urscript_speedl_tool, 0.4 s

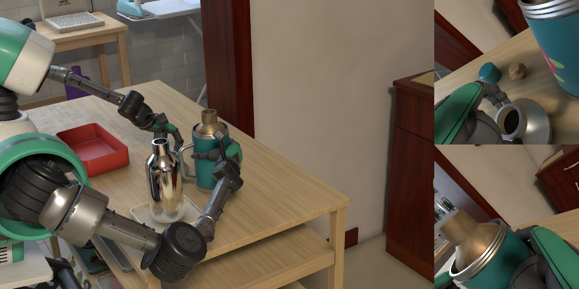R -58 719 1502, -62 21 76, 77 -1 64, 96, tips 16 -10 123, 22 106 124, 5 101 127, -12 101 122, -28 99 105. L -191 776 1591, 0 100 0, -65 0 -76, 54, tips 16 -14 124, 23 -83 125, 6 -81 125, -10 -43 56, -22 -42 51. Base. Camera 834, -3 42 90, 100 6 0

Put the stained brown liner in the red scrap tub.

speedl(in_tool([0.000, 0.000, 0.000, 0.00, 0.00, 0.00]), a=5) # right
rq_move(32) # right
set_thumb([0.000, 0.000, 0.000]) # right
set_index([0.000, 0.000, 0.000]) # right
set_middle([0.000, 0.000, 0.000]) # right
set_ring([0.000, 0.000, 0.000]) # right
set_little([0.000, 0.000, 0.000]) # right
speedl(in_tool([0.006, 0.000, -0.126, 0.00, 0.00, 0.08]), a=5) # left
rq_move(84) # left
set_thumb([-0.001, 0.017, 0.000]) # left
set_index([0.000, -0.008, 0.000]) # left
set_middle([0.000, -0.010, 0.000]) # left
set_ring([0.000, 0.010, 0.015]) # left
set_little([-0.001, 0.002, 0.014]) # left
set_base([0.000, 0.000, 0.000])
